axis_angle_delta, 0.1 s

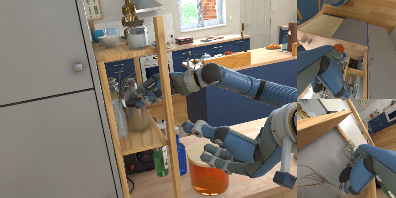R 621 -687 124, 92 8 -39, 8 -100 -2, 49, tips 25 25 198, 27 128 200, 11 72 101, -19 68 90. L 543 -227 146, 59 -81 -3, 44 29 85, 104, tips 27 -10 198, 37 -140 200, 7 -140 200, -22 -142 194. Camera 761 302 480, -17 -92 -34, -96 23 -13

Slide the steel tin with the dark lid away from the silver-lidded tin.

right position: -1.5 1.9 0.2; rotation: 0.00 -0.06 1.00 12.0; gripper: 3.4; thumb: 0.2 2.2 -0.3; index: 0.2 -2.2 -0.2; middle: 0.0 0.0 0.0; ring: 0.0 0.0 0.0
left position: -0.3 -1.7 -0.1; rotation: -0.55 0.83 0.00 11.5; gripper: 10.5; thumb: 0.0 0.0 0.0; index: 0.0 0.0 0.0; middle: 0.0 0.0 0.0; ring: 0.0 0.0 0.0
